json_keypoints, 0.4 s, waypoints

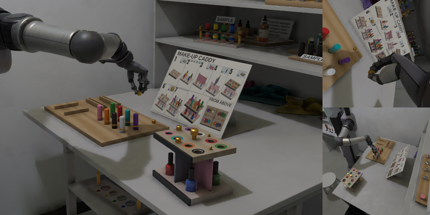R 389 -384 943, -8 -19 -98, 93 -38 0, 8, tips 13 28 104, 20 47 105, 6 51 105, -9 36 47. Base. Camera -838 -1145 1327, 84 46 -30, 48 -88 2
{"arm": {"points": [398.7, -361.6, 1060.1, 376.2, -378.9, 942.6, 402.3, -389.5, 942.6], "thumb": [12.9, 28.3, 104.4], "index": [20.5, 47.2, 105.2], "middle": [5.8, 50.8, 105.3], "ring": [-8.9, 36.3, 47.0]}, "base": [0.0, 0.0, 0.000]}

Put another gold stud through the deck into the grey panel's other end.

{"arm": {"points": [328.7, -515.5, 1081.8, 305.9, -530.1, 964.5, 322.4, -541.5, 964.4], "thumb": [13.9, 38.7, 101.0], "index": [18.8, 42.7, 103.4], "middle": [5.3, 45.6, 103.1], "ring": [-8.8, 35.5, 47.6]}, "base": [0.0, -0.1, 0.000]}
